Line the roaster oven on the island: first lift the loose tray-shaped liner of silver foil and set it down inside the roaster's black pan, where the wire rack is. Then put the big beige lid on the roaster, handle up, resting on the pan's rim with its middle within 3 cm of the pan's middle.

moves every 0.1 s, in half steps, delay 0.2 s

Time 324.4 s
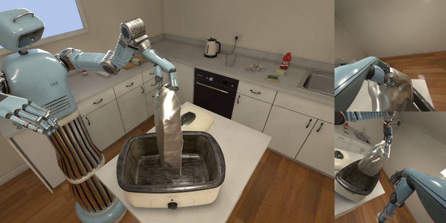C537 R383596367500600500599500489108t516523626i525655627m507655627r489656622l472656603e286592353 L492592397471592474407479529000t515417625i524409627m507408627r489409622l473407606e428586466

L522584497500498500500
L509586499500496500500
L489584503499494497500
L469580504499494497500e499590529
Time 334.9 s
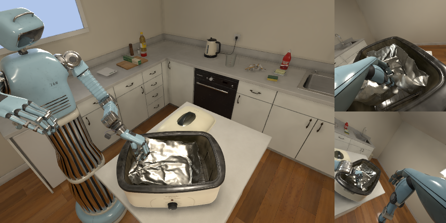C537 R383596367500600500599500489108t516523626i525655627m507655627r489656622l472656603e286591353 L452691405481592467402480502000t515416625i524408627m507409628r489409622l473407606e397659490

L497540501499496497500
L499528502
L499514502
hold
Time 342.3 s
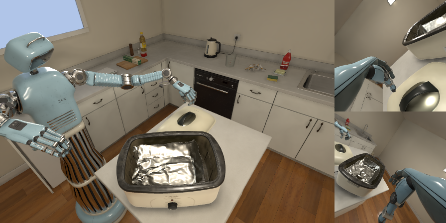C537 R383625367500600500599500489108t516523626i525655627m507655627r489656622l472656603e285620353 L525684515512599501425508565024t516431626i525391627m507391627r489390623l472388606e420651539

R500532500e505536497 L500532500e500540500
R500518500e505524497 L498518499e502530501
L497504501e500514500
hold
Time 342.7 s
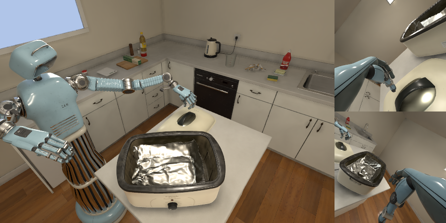C537 R384632367500600500599500489108t516523626i525655627m507655627r489656622l472656603e286627352 L525691515512599501425508565024t516431626i525391627m507391627r489390623l472388606e420658539

hold
hold
hold
L499522497t500509501i500491500m500491500r500491500l500490500
L499544497500502500500t500512501i500488500m500488500r500488500l500488500
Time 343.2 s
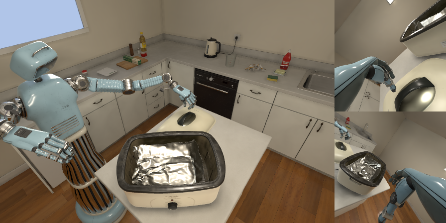C537 R384632367500600500599500489108t516523626i525655627m507655627r489656622l472656603e286628352 L525691516512599501425508565024t516431626i525391627m507391627r489390623l472388606e420659539

L499558497
L497564495
L497562497501500498500
L497552497
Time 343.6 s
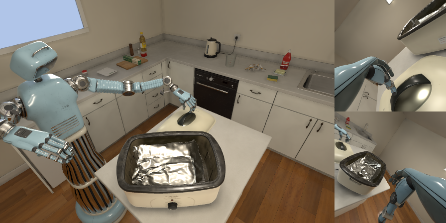C537 R384632367500600500599500489108t516523626i525655627m507655627r489656622l472656603e286628352 L525701515512599501425508566046t516442627i525379627m507379627r489378623l472376606e420663536

L499538497
L499528497500500500500
L498514499
hold
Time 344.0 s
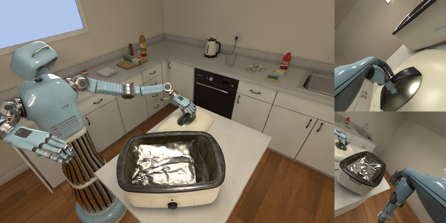C537 R384632367500600500599500489108t516523626i525655627m507655627r489656622l472656603e286628352 L524712514512599501425509566047t516442627i525379627m507379627r489378623l472376606e420666534

L500500500
hold
hold
Lt500495499i500505500m500505500r500505500l500505500
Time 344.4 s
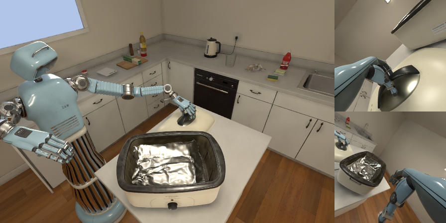C537 R384632367500600500599500489108t516523626i525655627m507655627r489656622l472656603e286628352 L524713514512599501425509566047t516442627i525379627m507379627r489378623l472376606e420666533

hold
Lt500499500i500505500m500505500r500505500l500505500
Lt500502500i500505500m500505500r500505500l500505500
Li500505500m500505500r500505500l500505500
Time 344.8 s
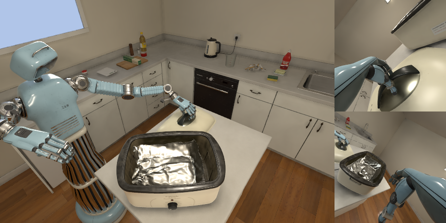C537 R384632367500600500599500489108t516523626i525655627m507655627r489656622l472656603e286628352 L524713514512599501425508566039t516438627i525383627m507382627r489382623l472380606e420666533

Li500505500m500505500r500505500l500505500
Lt500501500i500505500m500505500r500505500l500505500
Li500505500m500505500r500505500l500505500
Li500505500m500505500r500505500l500505500
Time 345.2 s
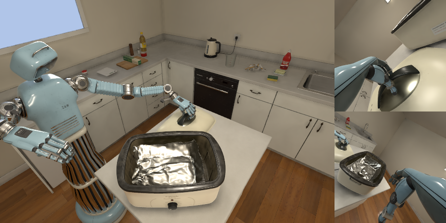C537 R384632367500600500599500489108t516523626i525655627m507655627r489656622l472656603e286628352 L524713514512599501425509566034t516440627i525389627m507389627r489388623l472386606e420666533

Li500505500m500505500r500505500l500505500
Li500505500m500505500r500505500l500505500
Li500505500m500505500r500501500l500505500
Li500505500m500505500l500505500
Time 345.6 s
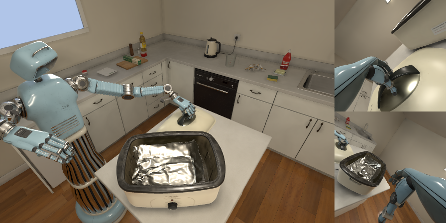C537 R384632367500600500599500489108t516523626i525655627m507655627r489656622l472656603e286628352 L524713514512599501425509566028t516440627i525396627m507395627r489394623l472393606e420666533

Li500505500m500505500l500505500
Lt500505499i500505500m500505500l501506500
Lt500506499i500505500m500505500
Lt500493501i499502499m500501499
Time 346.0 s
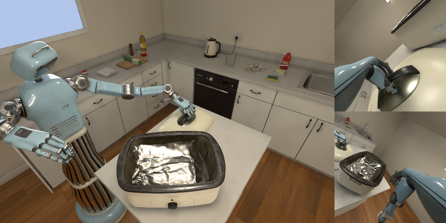C537 R384632367500600500599500489108t516523626i525655627m507655627r489656622l472656603e286628352 L524713514512599501426509566020t516439628i525402627m507402627r489395623l472399606e420666533

Lt501475495i499505498m500502499r500502499l500501500
Lt502469491i498509497m500504498r500503499
Lt502475490i498510497m499506498
L500492500t501485494i499508498m499505499l500504500
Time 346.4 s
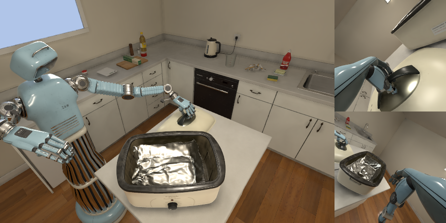C537 R384632367500600500599500489108t516523626i525655627m507655627r489656622l472656603e286628352 L524713514512599501425509566004t516427626i524407626m507405626r489395622l473403606e420666533

L501472504i499507498
L500450513
L499426521t501488495i498508497m500502499
L498408525r500503499
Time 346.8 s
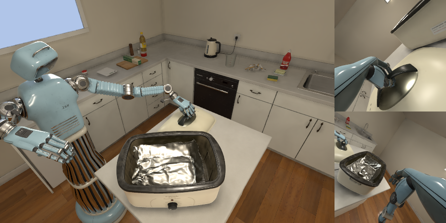C537 R384632367500600500599500489108t516523626i525655627m507655627r489656622l472656603e286628352 L524713515512599501425508566000t516419624i525410626m506410625r489394623l472406606e419666534

L497394527
L498388525m500502500
L497386520
L498384512
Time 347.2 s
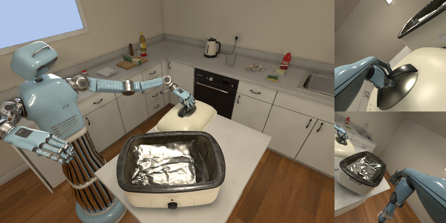C537 R384632367500600500599500489108t516523626i525655627m507655627r489656622l472656603e286628352 L524692521512599501425508566000t516418624i525410626m506410625r489395623l472407606e420657541

L496382505
L496384501
L496384494
L493390483498502499500
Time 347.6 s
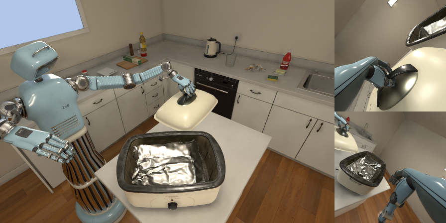C537 R384632367500600500599500489108t516523626i525655627m507655627r489656622l472656603e286628352 L524671523512599501425508566000t516418624i525410626m506410626r489395623l472407606e422649543

L486406455498508499500
L478430427500516500500
R496500499 L472458406500520500500
L471482397498522499500
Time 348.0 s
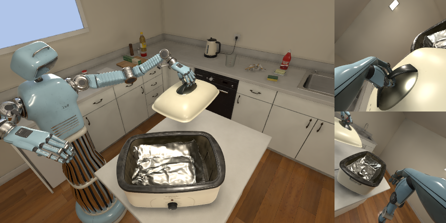C537 R384632367500600500599500489108t516523626i525655627m507655627r489656622l472656603e286628352 L523649518512599500427509568000t516418624i525410626m506410626r489395623l472407606e426637541

L470494395498522499500
L470494395498522499500i497508497
L470492395498522499500t502488495
L468492394498522499500t501489495l501500500
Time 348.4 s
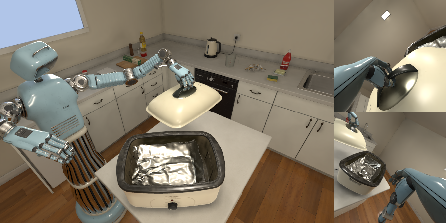C537 R384632367500600500599500489108t516523626i525655627m507655627r489656622l472656603e286628352 L517644493512599499440508580000t516418624i525410626m506410626r489395623l472407606e429640534

L468494394498522499500
L470496395498522499500r500503499
L470496395498522499500i499509497
L470496395498522499500
